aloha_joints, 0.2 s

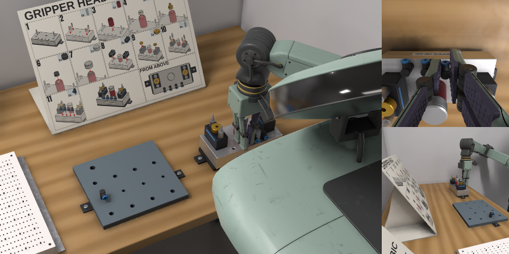R joints 86 103 -74 124 -70 96 -138, 574 -133 75, 0 0 -100, 1 100 0, 11. Torso joints 615. Base. Camera -271 483 1070, 64 -36 -68, -47 -88 3
[1.496, 1.793, -1.285, 2.173, -1.222, 1.675, -2.404, 0.09, 0.615, 0.000, 0.000, 0.000]

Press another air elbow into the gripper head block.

[1.498, 1.789, -1.291, 2.178, -1.230, 1.670, -2.403, 0.00, 0.615, 0.000, 0.000, 0.000]
